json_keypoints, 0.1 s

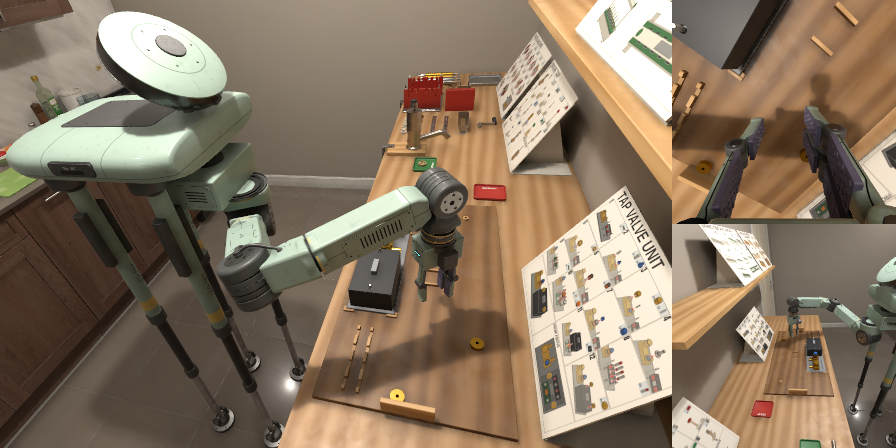R 708 -131 117, -1 1 -100, 81 59 0, 44. Base. Camera 723 -694 727, -28 75 -60, 96 26 -12
{"arm": {"points": [709.3, -132.0, 237.2, 682.0, -149.5, 117.4, 733.1, -111.8, 117.1]}, "base": [0.0, 0.0, 0.000]}

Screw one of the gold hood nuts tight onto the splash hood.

{"arm": {"points": [760.1, -161.1, 220.3, 739.8, -185.1, 100.2, 780.8, -136.6, 100.4]}, "base": [0.0, -0.1, 0.000]}
